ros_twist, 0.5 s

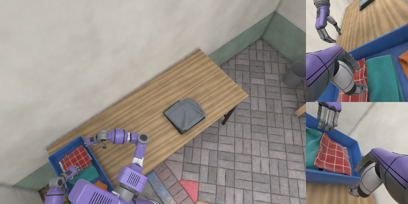R 508 -299 191, 17 0 -98, 81 56 14, 40, tips 15 20 124, 21 74 125, 4 74 125, -13 74 122. L 511 -50 168, 9 1 -100, 14 99 2, 39, tips 15 -20 124, 21 -74 126, 4 -74 125, -13 -75 122. Base. Camera -213 -104 1983, 22 -37 -90, -90 -43 -5

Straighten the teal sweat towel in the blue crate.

right_twist: {linear: {x: -0.122, y: -0.053, z: 0.035}, angular: {x: 0.04, y: 0.00, z: -0.45}}
right_gripper: {position: 0.040}
right_thumb: {thumb_x: 0.000, thumb_y: 0.000, thumb_z: 0.000}
right_index: {index_x: 0.000, index_y: 0.000, index_z: 0.000}
right_middle: {middle_x: 0.000, middle_y: 0.000, middle_z: 0.000}
right_ring: {ring_x: 0.000, ring_y: 0.000, ring_z: 0.000}
left_twist: {linear: {x: 0.010, y: 0.110, z: 0.014}, angular: {x: -0.08, y: 0.09, z: 0.29}}
left_gripper: {position: 0.039}
left_thumb: {thumb_x: 0.000, thumb_y: 0.000, thumb_z: 0.000}
left_index: {index_x: 0.000, index_y: 0.000, index_z: 0.000}
left_middle: {middle_x: 0.000, middle_y: 0.000, middle_z: 0.000}
left_ring: {ring_x: 0.000, ring_y: 0.000, ring_z: 0.000}
cmd_vel: {linear: {x: 0.000, y: 0.000}, angular: {z: 0.000}}
